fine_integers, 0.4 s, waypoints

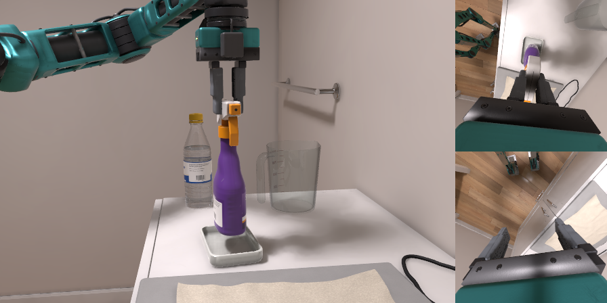R 345 39 289, 0 0 -100, 0 100 0, 94. L 316 510 255, -1 0 -100, 62 78 -1, 24. Camera 740 -4 318, -63 75 -20, 77 64 -2
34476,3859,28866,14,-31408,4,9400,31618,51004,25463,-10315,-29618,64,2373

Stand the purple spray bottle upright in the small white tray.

34435,3804,28896,11,-31414,-9,9400,31584,50968,23820,-10113,-29749,-5,1578
